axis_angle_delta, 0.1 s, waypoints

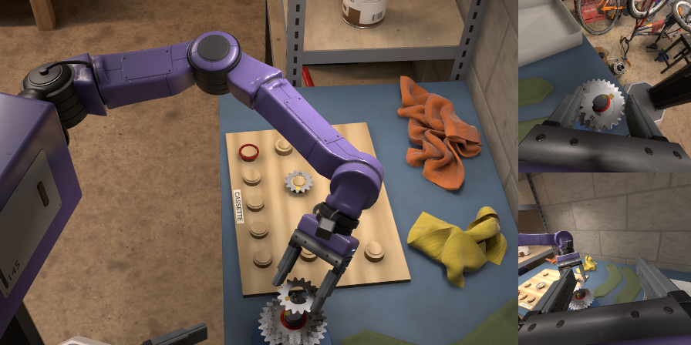R 505 -168 356, 73 68 -7, 69 -72 9, 94. L 563 71 179, -27 -67 -69, -93 37 1, 67. Base. Camera 673 -536 1210, -18 62 -76, 96 28 0

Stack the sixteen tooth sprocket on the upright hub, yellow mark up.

right position: 0.0 -0.1 0.0
left position: -0.3 -1.8 -1.9; rotation: 0.00 0.00 -1.00 14.6; gripper: 5.7
base: 0.0 0.0 0.0
